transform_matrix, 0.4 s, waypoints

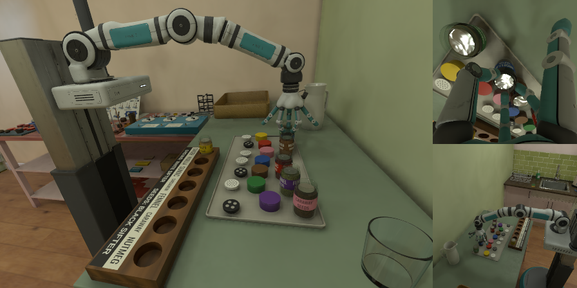R 784 125 97, 0 0 -100, -16 -99 0, 41, tips 0 -27 145, 106 -35 135, 16 23 145, -18 24 145, -106 -34 135. Base. Camera 646 -690 390, -19 90 -40, 98 17 -9
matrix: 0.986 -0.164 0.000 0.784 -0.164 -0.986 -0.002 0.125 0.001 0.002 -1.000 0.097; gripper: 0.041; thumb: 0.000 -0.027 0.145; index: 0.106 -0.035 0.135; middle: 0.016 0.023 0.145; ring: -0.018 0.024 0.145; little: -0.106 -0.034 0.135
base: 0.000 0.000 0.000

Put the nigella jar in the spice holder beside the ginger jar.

matrix: 0.986 -0.164 0.002 0.781 -0.164 -0.986 -0.002 0.121 0.002 0.002 -1.000 0.156; gripper: 0.026; thumb: 0.000 -0.003 0.131; index: 0.100 -0.033 0.140; middle: 0.003 0.004 0.134; ring: -0.004 0.005 0.134; little: -0.101 -0.033 0.139
